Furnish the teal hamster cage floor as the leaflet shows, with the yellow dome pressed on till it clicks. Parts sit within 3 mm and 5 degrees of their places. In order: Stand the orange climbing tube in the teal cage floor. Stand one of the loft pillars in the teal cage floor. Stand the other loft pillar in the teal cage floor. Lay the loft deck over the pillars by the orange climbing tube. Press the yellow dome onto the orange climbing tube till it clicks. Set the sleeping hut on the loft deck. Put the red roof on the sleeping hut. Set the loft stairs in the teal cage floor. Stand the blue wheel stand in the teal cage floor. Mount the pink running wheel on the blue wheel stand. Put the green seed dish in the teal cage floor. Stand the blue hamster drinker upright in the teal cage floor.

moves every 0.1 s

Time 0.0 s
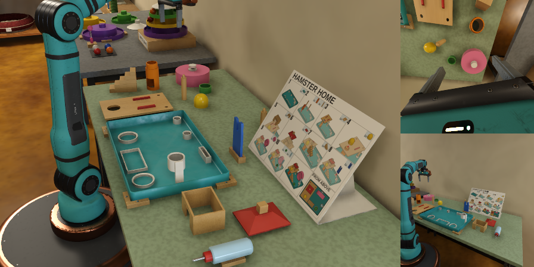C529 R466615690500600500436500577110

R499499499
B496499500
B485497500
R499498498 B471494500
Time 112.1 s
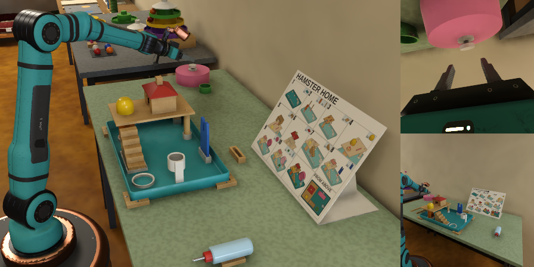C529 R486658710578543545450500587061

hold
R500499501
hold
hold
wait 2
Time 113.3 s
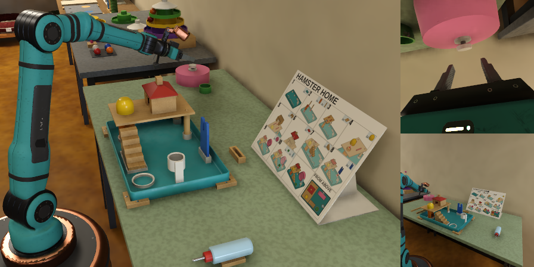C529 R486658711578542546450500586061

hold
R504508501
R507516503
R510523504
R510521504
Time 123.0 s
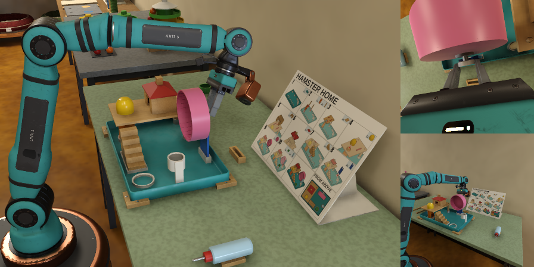C529 R506646541465589471467517593034

R500503500
R499504500
R499504500
R499505500
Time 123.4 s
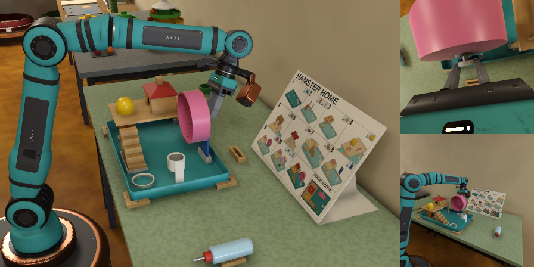C529 R506648541465589471467517593034

R499505500
R498506500
R498506500
R498506500
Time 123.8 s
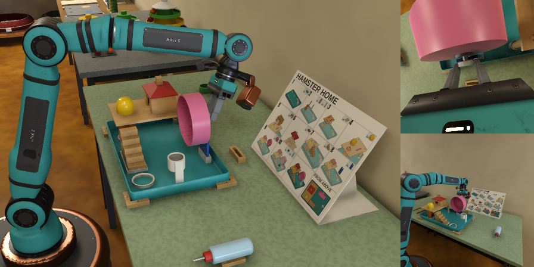C529 R506651541465589471467517593034

R499505500
R499505500
R499505500
R499506500
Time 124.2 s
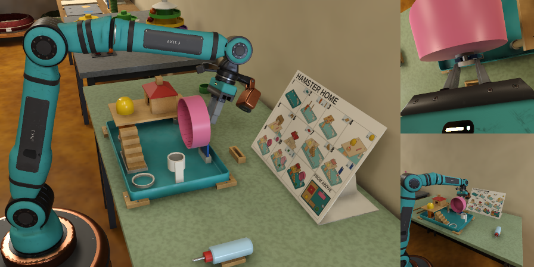C529 R506653541465589471467517593034

R499506500
R499506500
R498506500
R498506500
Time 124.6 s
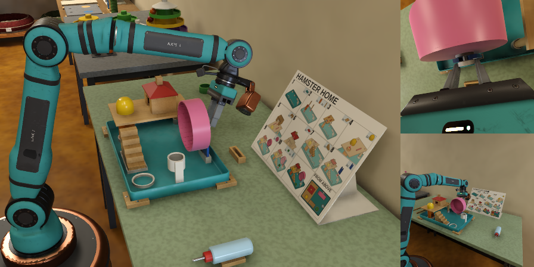C529 R506655540465589471467517593034

R498505500
R499505501
R499505501
R499506500
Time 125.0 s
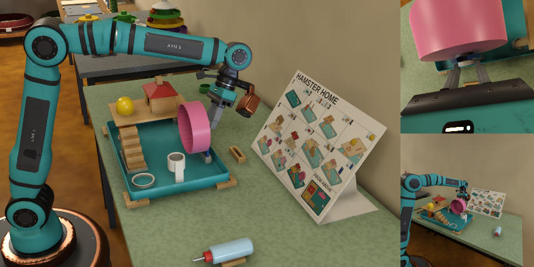C529 R506658541465589471467517593034

R499506500
R498506500
R498506500
R498505500
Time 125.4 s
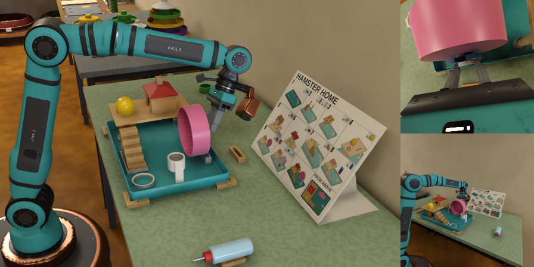C529 R506660541465589471467517593034

hold
hold
hold
R499500500500500500514
hold
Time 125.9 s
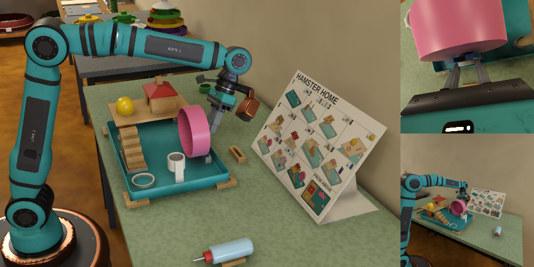C529 R506661541465589471467517593038

hold
hold
R499492500
R499481500
